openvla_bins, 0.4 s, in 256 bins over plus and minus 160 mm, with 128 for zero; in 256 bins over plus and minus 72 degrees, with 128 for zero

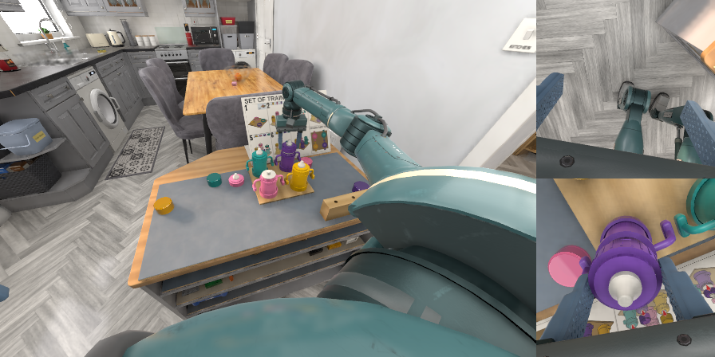R 86 -135 734, 0 76 66, -100 5 -6, 61. L -460 204 243, 0 76 65, 71 -46 53, 110. Base. Head -38 41. Camera 512, 0 -75 -66

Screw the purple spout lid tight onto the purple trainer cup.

128 135 135 128 128 128 112 128 128 128 128 128 128 255 128 128 128 128 128
